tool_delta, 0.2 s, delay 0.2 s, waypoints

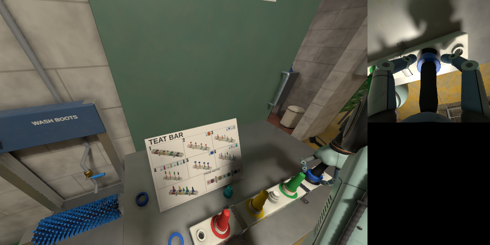R 571 482 314, 1 100 0, 88 -1 -47, 57, tips 0 -37 146, 32 19 147, -31 18 146. Base. Camera 574, 0 56 83, 100 0 0

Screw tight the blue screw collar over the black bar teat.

R500500500500501390501t500501500i500500500m500500500 B500500500
